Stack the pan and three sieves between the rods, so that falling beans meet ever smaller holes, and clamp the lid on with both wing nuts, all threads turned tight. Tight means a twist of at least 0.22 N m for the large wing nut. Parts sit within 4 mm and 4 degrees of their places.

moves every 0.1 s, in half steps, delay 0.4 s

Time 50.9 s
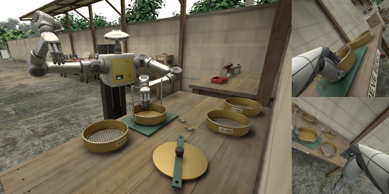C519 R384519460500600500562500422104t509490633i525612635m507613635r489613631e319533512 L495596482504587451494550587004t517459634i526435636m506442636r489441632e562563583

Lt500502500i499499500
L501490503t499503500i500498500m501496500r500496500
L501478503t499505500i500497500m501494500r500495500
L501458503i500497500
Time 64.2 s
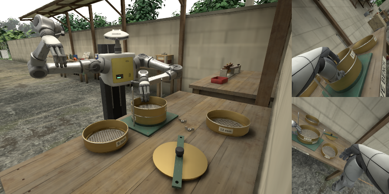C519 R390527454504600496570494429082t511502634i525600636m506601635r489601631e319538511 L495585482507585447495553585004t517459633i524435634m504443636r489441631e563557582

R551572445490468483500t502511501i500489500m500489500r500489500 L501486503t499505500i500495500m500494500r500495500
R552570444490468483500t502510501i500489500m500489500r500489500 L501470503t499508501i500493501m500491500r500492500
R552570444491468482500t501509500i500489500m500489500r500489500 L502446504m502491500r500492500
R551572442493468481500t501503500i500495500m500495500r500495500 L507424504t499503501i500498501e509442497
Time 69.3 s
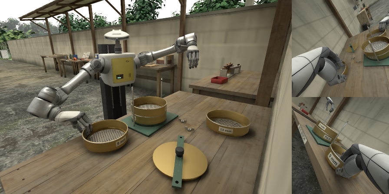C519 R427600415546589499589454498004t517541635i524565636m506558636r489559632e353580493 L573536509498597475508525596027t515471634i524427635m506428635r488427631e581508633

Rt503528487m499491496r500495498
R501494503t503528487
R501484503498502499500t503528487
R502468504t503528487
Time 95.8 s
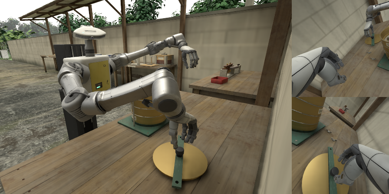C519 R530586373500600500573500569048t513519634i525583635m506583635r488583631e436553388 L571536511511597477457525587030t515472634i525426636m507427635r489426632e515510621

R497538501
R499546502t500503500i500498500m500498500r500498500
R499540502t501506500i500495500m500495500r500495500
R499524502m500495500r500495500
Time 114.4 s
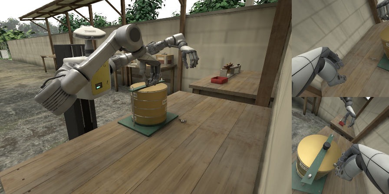C519 R498543430503600500579498561009t516536634i525562636m507561635r488556631e412542378 L571536511511597477457525587030t515472634i525426636m507427635r489426632e515510621

R486500503t500510497i499493498r500499500
R494498501t499508498i499494498m500499500
Rt499508498
Rt499508498
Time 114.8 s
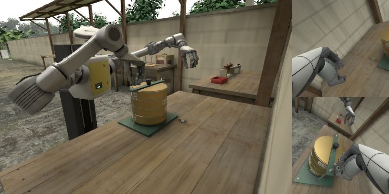C519 R484543431502600501585498553009t516536634i525562636m507561635r488556631e400540376 L571536511511597477457525587030t515472634i525426636m507427635r489426632e515511621

Rt499508498
R497500505t499508498
R494500508t499509498
R492502509t499509497
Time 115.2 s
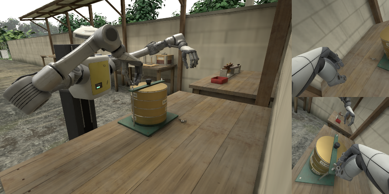C519 R484543431502600501585498553010t516535634i525562636m507561635r488556632e400540376 L571536511511597478457525587030t515472634i525426636m507427635r489426632e515510621

R492502509t499509497
R493504507t499508497
R497506505t499508498
R499506502t499508498
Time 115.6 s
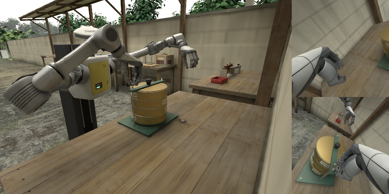C519 R483544432502600501585498553010t516535634i525562636m507561635r488556632e399540376 L571536511511597478457525587030t515472634i525426636m507427635r489426632e515510621

R499506502t499508498
R497508501t499508498
R497508501t499508498
R497508501t499508498
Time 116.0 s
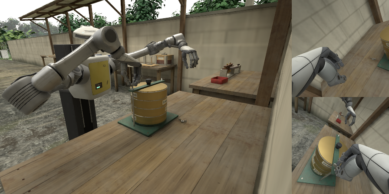C519 R482545433502600501585498553010t516535634i525562636m507561635r488556632e399540376 L571536511511597477457525587030t515472634i525426636m507427635r489426632e515510621

R497508501t499509498i499493498
R497506501t499509498
Rt499509498m500498499
Rt499510497i499491497
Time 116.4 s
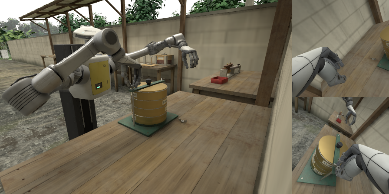C519 R482547433502600501585498553010t516535634i525562636m507561635r488556632e398541376 L571536511511597477457525587030t515472634i525426636m507427635r489426632e515510621

Rt499510497m499497499r500498499
Rt499508498i499492498
Rt499503499i499497499m500499499r500499500
Rt500499500i499500500m501501500r500501500
Ri499501500
Rt500499500i500501500m500502500r500502500
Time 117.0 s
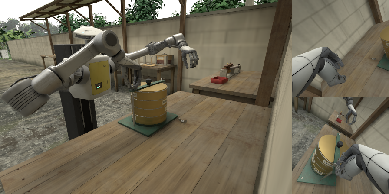C519 R482548433502600501585498553010t516536634i526564636m507561635r488556632e398542376 L571536511511597477457525587030t515472634i525426636m507427635r489426632e515510621

Rt500499500i500501500r500502500
Rt500497500i500502499m500504500r500504500
Rt499495500i500507499m500509500r500508500
Rt499497500i500505499r500510500
Ri500503500m500504500r500509500
Rr500506500
R498488499t499496500i499503500m500503500r501506500
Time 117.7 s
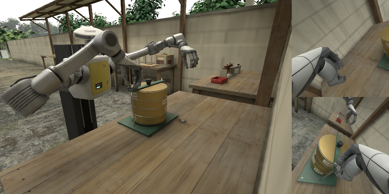C519 R482548433502600501585498553018t516533634i525568636m507567635r488561631e397542376 L571536511511597477457525587030t515472634i525426636m507427635r489426632e515510621

R497474491501502498500i499504500m500504500r501505500
R495458472502510497500i500503500
R492450451503516495500t500499500i501500500m499500500r500501500
R487460426503524492500t500497500i500503500m500503500r500503500
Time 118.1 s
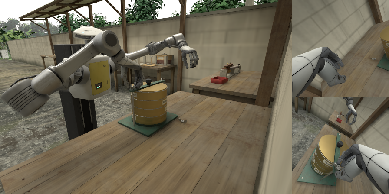C519 R482548433502600501585498553025t515530634i525571636m507571635r488571631e398541376 L571536511511597478457525587030t515472634i525426636m507427635r489426632e515510621

R486476406504530491500t499494500i500506500m500506500r500506500
R485488396504532491500t499491500i500509500m500509500r500509500
R485494396502532489500t498489500i500510500m500510500r500511500e439508505
R485498396501532488500t498490500i500510500m500510500r500510500
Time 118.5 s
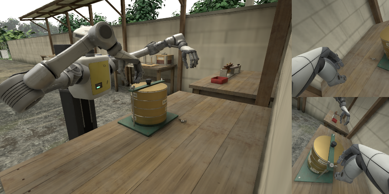C519 R481539423506600503590493543031t515527634i525574636m506575635r489575631e390537375 L571536511511597477457525587030t515472634i525426636m507427635r489426632e515510621

R485498396499534490500m500506500
R486498399499534490500i500503500
R485496403499532490500
R488498417498526492500
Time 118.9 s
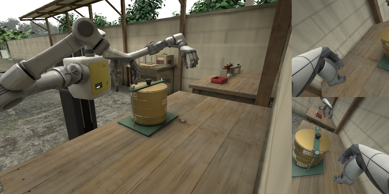C519 R479537400515599504597484521055t513515634i525587636m506587635r489588631e375538376 L571536511511597477457525587030t515472634i525426636m507427635r489426632e515511621

R490498433497522493500
R494498455498516496500
R495498475499510497500
R497498491
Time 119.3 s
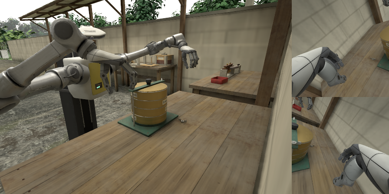C519 R476537380522597500597478499061t512512634i525590636m506589635r489590631e368543377 L571536511511597477457525587030t515472634i525426636m507427635r489426632e515511621

R498498499498502499500
hold
hold
hold
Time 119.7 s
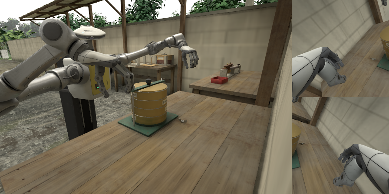C519 R475536372525597499596475491061t512512634i525590636m506589635r489590631e367545378 L571536511511597478457525587030t515472634i525426636m507427635r489426632e515511621

hold
R498498503
R499498504
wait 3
B499502497
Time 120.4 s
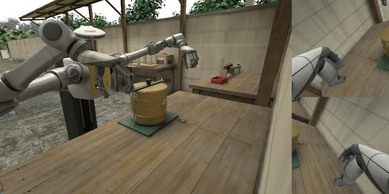C519 R476537372525597498596475490061t512512634i525590636m506589635r489590631e367545378 L571536511511597478457525587030t515472634i525426636m507427635r489426632e515510621

B497508488
R497496505 B494517474
B491526459
B489534447
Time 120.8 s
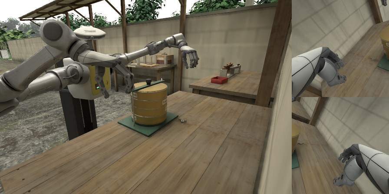C519 R475537372525597498596475490061t512512634i525590636m506589635r489590631e367545378 L571536510511597478457525587030t515472634i525426636m507427635r489426632e515510621

B487541437
B486546431
B485548427
B485548426
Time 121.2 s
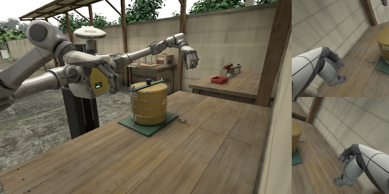C519 R457536375525597495595475479061t512512634i525590636m506589635r489590631e350545392 L568536501508597476467525591030t515472634i525426636m507427635r489426632e525511618

B486546428
B487542435
B488536444
B490529455
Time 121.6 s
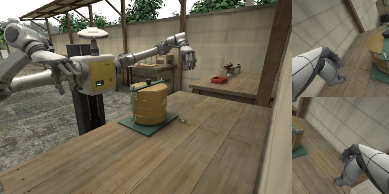C519 R424536385523597490588475460061t512512634i525590636m506589635r489590631e323545425 L559536485503597475487525596030t515472634i525426636m507427635r489426632e541511608

B493520468
B497510484
hold
hold
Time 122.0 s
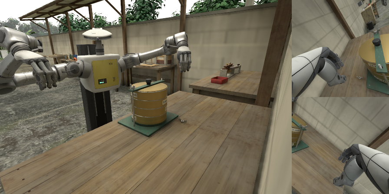C519 R400536398521597486580475446061t512512634i525590636m506589635r489590631e307545454 L550536474499597475504525597030t515472634i525426636m507427635r489426632e553511597

hold
hold
hold
hold
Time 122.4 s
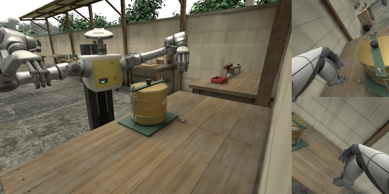C519 R396537400520597486578475443061t512512634i525590636m506589635r489590631e305545459 L548537471498597475507525597030t515472634i525426636m507427635r489426632e555511595

hold
hold
hold
L501500503
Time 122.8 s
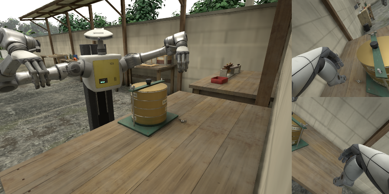C519 R396536400520597485578475443061t512512634i525590636m506589635r489590631e304545459 L548536472498597475507525597030t515472634i525426636m507427635r489426632e555510596

L501508498500504500500
L501522491503508499500
L502544479506516499500
L503566471508522498500
L503582463511528498500
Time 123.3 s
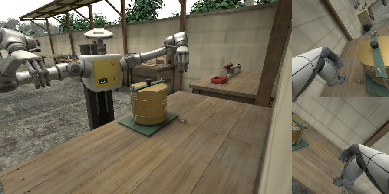C519 R396536400520597485578475443061t512512634i525590636m506589635r489590631e305545459 L548537471498597475508525597030t515472634i525426636m507427635r489426632e555511595

L503588459511532498500
L503592459509532497500e490548418
L502592458511532495500
L502590458512532493500
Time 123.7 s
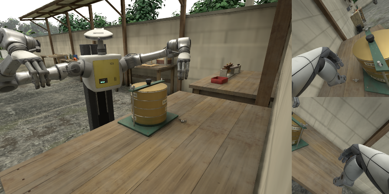C519 R396536400520597485578475443061t512512634i525590636m506589635r489590631e305545459 L548550465496598482523519596030t515472634i525426636m507427635r489426632e555518585

L501592460510530492500
L502590465507528493500
L502588472506524494500
L502576479505516496500e467536442
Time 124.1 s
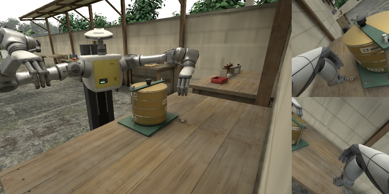C519 R396536400520597485578475443061t512512634i525590636m506589635r489590631e304545459 L549571456495600492546510588030t515472634i525426636m507427635r489426632e552528567

L501560488502510497500e474528456
L502538494501506496500e482518473
L501524498501504498500
L499510502
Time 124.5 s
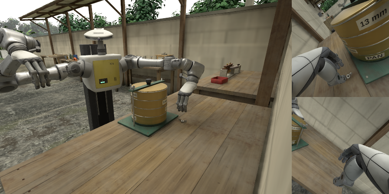C519 R396537400520597485578475443061t512512634i525590636m506589635r489590631e304545459 L549590449497600498561504579030t515472634i525426636m507427635r489426632e545538553

hold
hold
L501498503
L501502503499500497500
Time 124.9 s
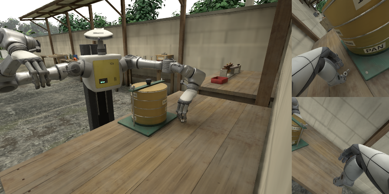C519 R396536400520597485578475443061t512512634i525590636m506589635r489590631e304545459 L549596448498600499564502577030t515472634i525426636m507427635r489426632e542541549

L499504502
L499506504
L499508504
L499510504
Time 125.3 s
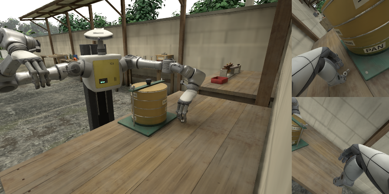C519 R396536400520597485578475443061t512512634i525590636m506589635r489590631e304545459 L550596448499600499564502577030t515472634i525426636m507427635r489426632e542541549

L499510502500498500500
L499510502
L499510504
L499510504
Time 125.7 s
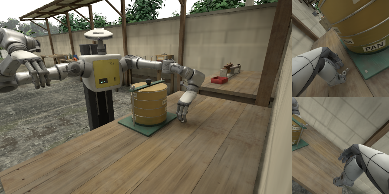C519 R396536400520597485578475443061t512512634i525590636m506589635r489590631e304545459 L550598448499600499564501577030t515472634i525426636m507427635r489426632e542542549

L501510503
L499510502
L499510502
L499508504t500497500i500503500m500503500r500504500
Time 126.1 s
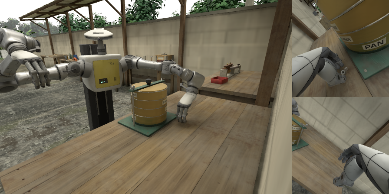C519 R396536400520597485578475443061t512512634i525590636m506589635r489590631e304545459 L550601448499600499563501578030t515472634i525426636m507427635r489426632e542544549

L499506504t501495500i500505500m500505500r500506500
L499498504i500505500m500505500r500506500
Lt501496500i500506500m500505500r500506500
L499498502t501496500i500505500m500505500r500506500
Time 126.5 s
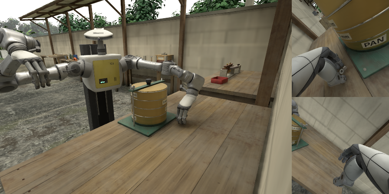C519 R396536400520597485578475443061t512512634i525590636m506589635r489590631e304545459 L550603448500600499563501578029t515472634i525427636m507427635r489427632e542545549

Lt501496500i500506500m500505500r500506500
Lt501496500i500506500m500505500r500506500
Lt501496500i500506500m500505500r500506500
Lt500499499i500502499m500501499
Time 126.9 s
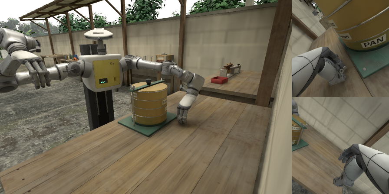C519 R396537400520597485578475443061t512512634i525590636m506589635r489590631e304545459 L550603448500600499563501578017t516467634i525434636m507434635r489435632e542545549

Lt501494498i499503498m500501498
Lt501489497i499504498m499502499
Lt501488497i499505498m499503499
Lt500493498i499504499m500502499
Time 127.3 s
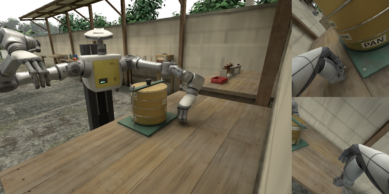C519 R396536400520597485578475443061t512512634i525590636m506589635r489590631e304545459 L550603448499600499563501578011t516466635i525439636m507438636r489442632e542545549

Lt500494499m500503499
Lt500494499
Lt500494498
hold
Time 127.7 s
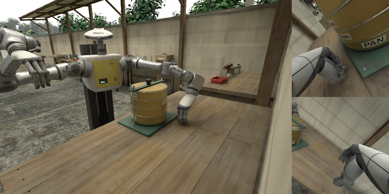C519 R396536400520597485578475443061t512512634i525590636m506589635r489590631e304545459 L550603448499600499563501578010t516464634i525438635m506437635r489443632e542545549

Lt500494498
Lt500494498
Lt500494498
Lt500493498
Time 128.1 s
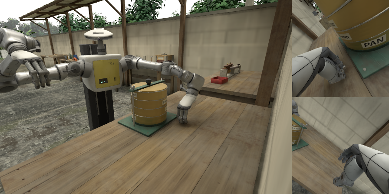C519 R396536400520597485578475443061t512512634i525590636m506589635r489590631e304545459 L550603448499600499563501578010t516464634i524438636m506437636r489443632e542545549

L499492504t500493498
L498480506498498499500t500493498
L494456508498492499500t499493498i500505498
L492430516500484500500t499493498
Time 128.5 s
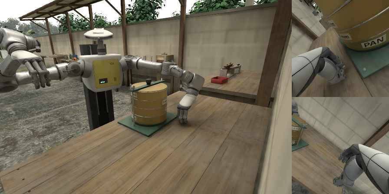C519 R396536400520597485578475443061t512512634i525590636m506589635r489590631e304545459 L550603448499600499563501578010t516464634i524438636m506438636r489443632e542545549

L488414521499474502500t499492498m500503498
L485416526499468502500t499491497i499505498e528446552
L481422528499464502500t499490497e524440554
L478424529499462502500t499490497
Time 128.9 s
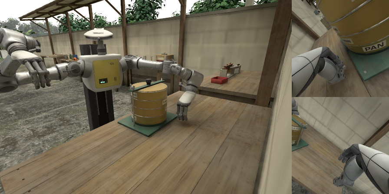C519 R396536400520597486578475443061t512512634i525590636m506589635r489590631e304545459 L549594449500600499558501581010t516464634i525439635m506437636r489443632e545541554

L478426529499462502500t499490498m500504499
L481426528501464503500t499491497i499506498
L482428531502464501500t499491497
L480426530500462500500t499491497m500504498
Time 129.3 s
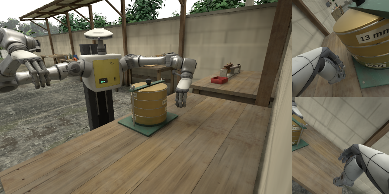C519 R396537400520597486578475443061t512512634i525590636m506589635r489590631e304545459 L545578455500600498535502594009t516464633i525439635m506437635r489443632e551528566

L480426530500462500500t499491497e496448524
L481428528499462502500t499490497e493452517
L481434528499462502500t499490497e492456516
L481444528499462502500t499490497
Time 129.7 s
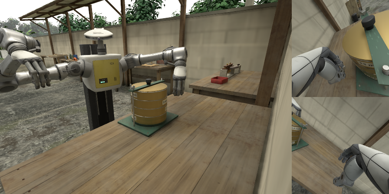C519 R396536400520597486578475443061t512512634i525590636m506589635r489590631e304545459 L541562460501600498508502600009t516464634i525439635m506437635r489443632e552517575

L481456528502464501500t499490497
L481470528502464501500t499490497
L481480528500462500500t499490497
L481486528500462500500t499490497
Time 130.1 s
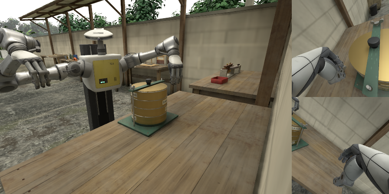C519 R396536400520597486578475443061t512512634i525590636m506589635r489590631e305545459 L536548466501600497480503598009t516464633i525439635m506438635r489443632e551507580

L481488528500464500500t499490497
L480490530502464501500t499491497
L480492530502462501500t499491497
L481496528500462500500t499490497e487476487
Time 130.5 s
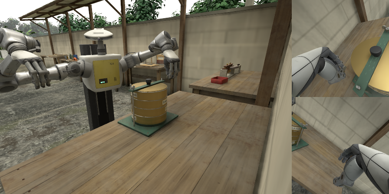C519 R396536400520597485578475443061t512512634i525590636m506589635r489590631e305545459 L532544472501600497454503589009t516464633i525439635m506438635r489443632e550502581

L481500528500464500500t499490497
L479500527502464501500t499490497
L483502525502468501500t499491497
L487502520501472498500t499491497
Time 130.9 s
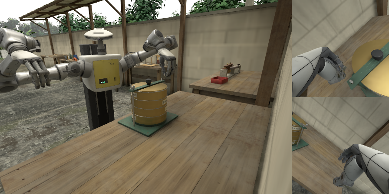C519 R396536400520597485578475443061t512512634i525590636m506589635r489590631e305545459 L528542477501600497431503573009t516464633i525439635m506438635r489443632e548498580

L489504517503480499500t498491497
L492502512502488501500t498491498
L497500508500492500500t498490498
Lt498490497
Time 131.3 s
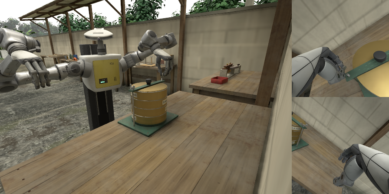C519 R396536400520597485578475443061t512512634i525590636m506589635r489590631e305545459 L525543482502600498416503554009t516464633i525439635m506438635r489443632e546495577

Lt498490497
Lt498490497
Lt498490497
L499498502t498490497
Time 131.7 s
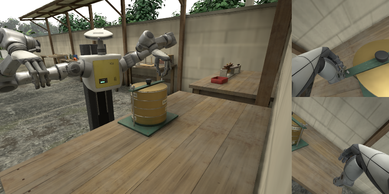C519 R396536400520597485578475443061t512512634i525590636m506589635r489590631e305545459 L524543483502600498412502548009t516464634i525439635m506438635r489443632e545494576

L497500498t498490497
L494500494t498490497
L494500491t498490497
L494502494t498490497
L496502495499500497500t498490497
